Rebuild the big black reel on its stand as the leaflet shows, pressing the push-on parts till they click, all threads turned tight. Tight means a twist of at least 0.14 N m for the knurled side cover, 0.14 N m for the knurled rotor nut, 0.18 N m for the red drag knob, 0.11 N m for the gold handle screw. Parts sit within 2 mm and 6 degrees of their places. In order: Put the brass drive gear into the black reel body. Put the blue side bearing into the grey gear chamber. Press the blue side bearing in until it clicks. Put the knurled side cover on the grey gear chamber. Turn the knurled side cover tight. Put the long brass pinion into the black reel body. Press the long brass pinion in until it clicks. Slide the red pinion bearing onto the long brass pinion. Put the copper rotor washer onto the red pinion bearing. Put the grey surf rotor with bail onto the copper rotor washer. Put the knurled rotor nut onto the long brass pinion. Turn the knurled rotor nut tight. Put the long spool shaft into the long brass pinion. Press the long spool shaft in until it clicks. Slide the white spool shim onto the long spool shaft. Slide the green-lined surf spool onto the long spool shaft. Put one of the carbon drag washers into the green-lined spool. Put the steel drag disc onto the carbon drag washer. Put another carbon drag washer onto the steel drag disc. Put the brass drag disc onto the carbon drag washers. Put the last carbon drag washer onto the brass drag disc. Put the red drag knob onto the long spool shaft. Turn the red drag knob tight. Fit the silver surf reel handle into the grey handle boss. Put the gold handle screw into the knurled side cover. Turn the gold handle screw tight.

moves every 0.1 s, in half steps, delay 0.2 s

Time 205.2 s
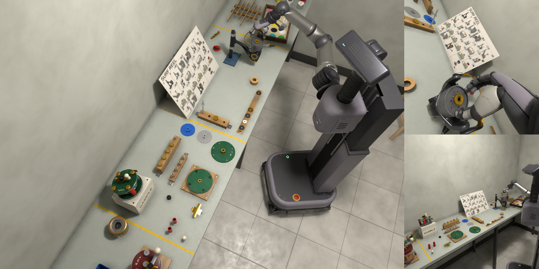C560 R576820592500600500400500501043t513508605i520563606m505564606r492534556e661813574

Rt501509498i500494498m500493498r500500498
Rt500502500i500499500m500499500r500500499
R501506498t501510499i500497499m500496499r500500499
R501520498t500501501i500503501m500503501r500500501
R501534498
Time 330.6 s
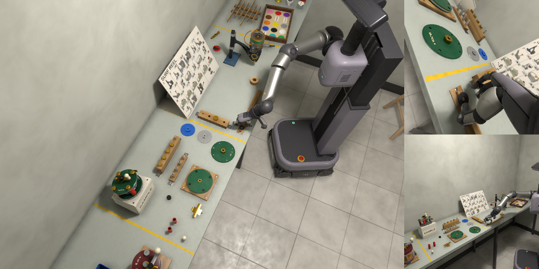C560 R554871479500600500400500506024t514514590i513565591m505537562r491534555e607799543

hold
R502498501
R501498503
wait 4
R502510501
R502520501
R502528501
R502528501e498524499
R502520501e497520501
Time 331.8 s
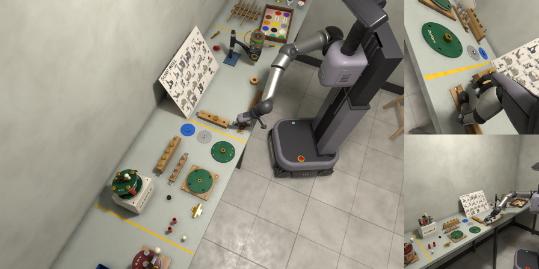C560 R554873480500600500400500506024t514514590i513565591m505537562r491534555e607800543

R502512501e498514508
hold
hold
hold
Rt500503500i500496500
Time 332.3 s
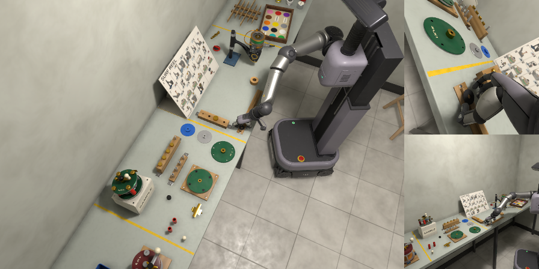C560 R554876480500600500400500506024t514514590i513565591m505537562r491534555e606803543

Rt500504500i500495500
hold
Rt500503500i500495500
Ri500495500
Ri501495500
Rt501503500i501495500
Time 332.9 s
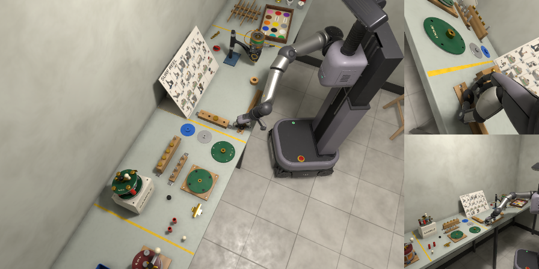C560 R554876480500600500400500506018t513518590i514560591m505537562r491534555e606803543

Rt501500500i500499500
Rt500503499i500498499m500500499r500500499
Rt500504498i500497498m500500497r500500497
Rt500506498i501495498
Ri501493498m500500497
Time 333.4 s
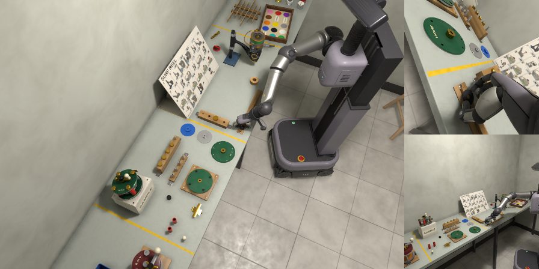C560 R554876480500600500400500506015t514519591i514556592m505537562r491534555e606803543

Rm500500497r500500498
Rr500500498
hold
Rm500500497r500500498
hold
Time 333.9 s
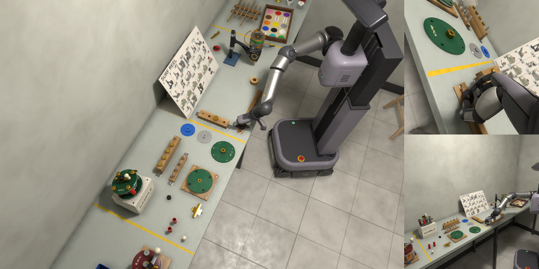C560 R554876480500600500400500506014t514520591i514557592m505537557r492534551e606803543

R500490500
R500474500m500500498r500501498
R503452517500498500500
R510436546500492500500
R517424578500486500500
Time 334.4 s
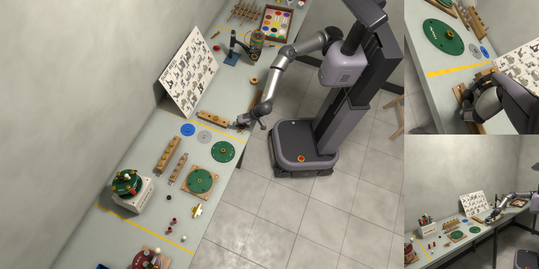C560 R554873480500600500400500506014t514520591i514557592m506537554r491535548e606801544

R523418601500482500500m500501499r500501499e480402622
R527416615500482500500e492404635
R528416617498480499500e503414640
R530416618498480499500e517424643
R527416619501480498500e529434642
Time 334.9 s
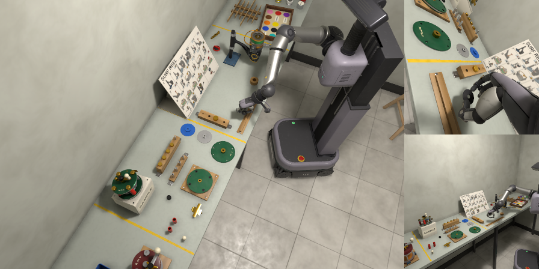C560 R557859497499600500400500496015t514520591i514557592m506538553r491536547e603786561

R527416619501480498500
R527416619501480498500
R527416619500478500500
R528416617500478500500e570476636
R528416617500480500500e576492633
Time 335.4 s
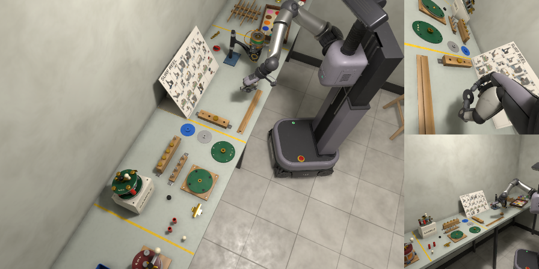C560 R562843521500600500402500482015t514520591i514557592m506538552r491536547e608772589

R528416617501480498500e582504627
R527418619501480498500e585516619
R527420619503478499500e588528610
R528426622503478499500e589540603
R529432625502478501500e586552591
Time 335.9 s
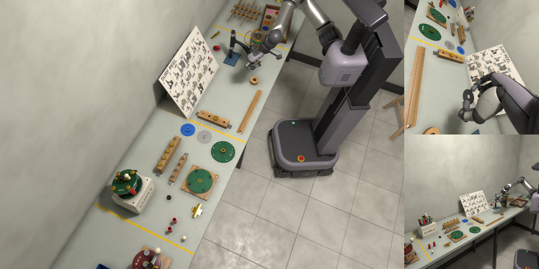C560 R567826545500600499405500468015t514520591i514557592m505538552r491536547e623770616

R529444629500478500500e585564584
R530458632500476500500e584576577
R529472633501476498500t499505498i502492496r500501500
R528484631503476499500
R524494616503480499500
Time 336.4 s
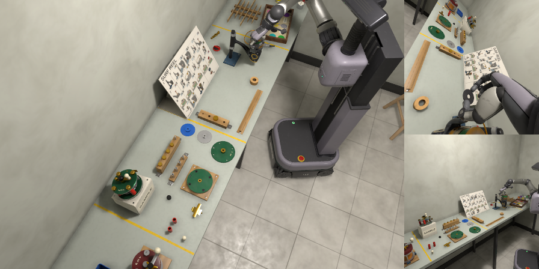C560 R572814571500600499411499454015t514520591i514557592m505538552r491536547e641781635

R520498589503484499500
R513500558501488498500
R508498529
R504500511500498500500
hold
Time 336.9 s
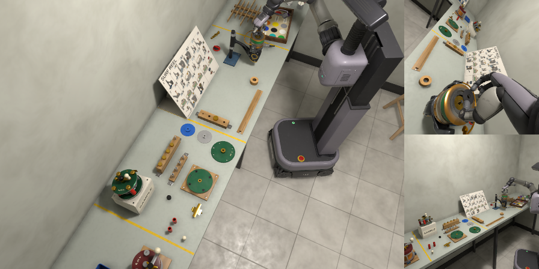C560 R576813591500600500418500443015t513520591i515557592m506538552r491537547e652794643

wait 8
R500498496
hold
hold
hold
hold
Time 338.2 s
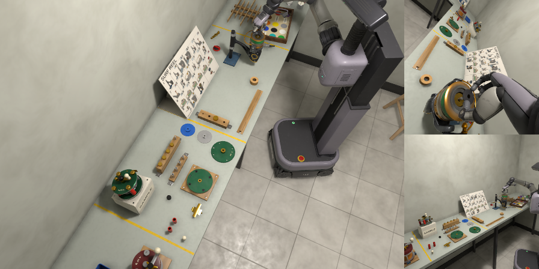C560 R576813592500600500418500443015t513520591i515557592m505538552r491537547e653795643

R499510497
R499520497
R499528497
R501528498
R501522498
R501516498
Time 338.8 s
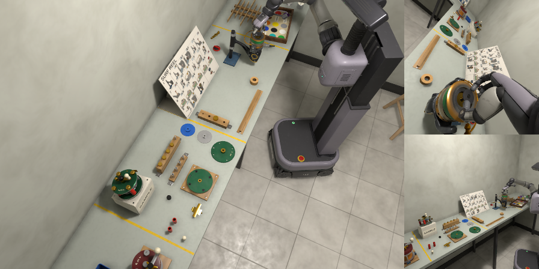C560 R576816592500600500418500443015t513520591i515557592m505538552r491537547e653796644

R499510497
Rt501504498i500494498
Rt500501499i500498499
Rt500499500i500501500
Rt499498500i500502500
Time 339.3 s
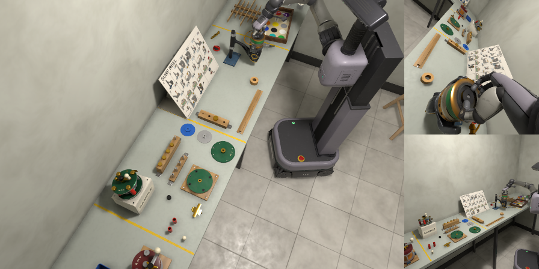C560 R576819592500600500418500443015t514520591i515557592m505538552r491537547e654797644

Rt499496500i500504500
hold
R501500498
Ri500504501
Rt500497501
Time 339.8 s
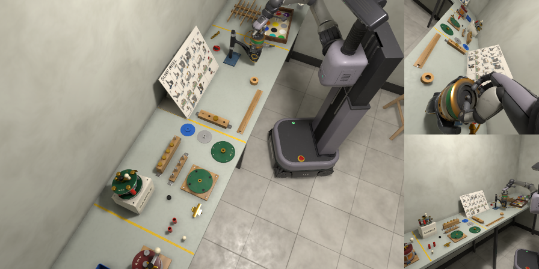C560 R576819592500600500418500443018t513517591i515558591m506538552r491537547e654797644

Ri500504501
Rt500496501i500505501
Ri499505501
Ri499506501
Rt499495501
Ri499507501
R499490497
R499474497t500494501
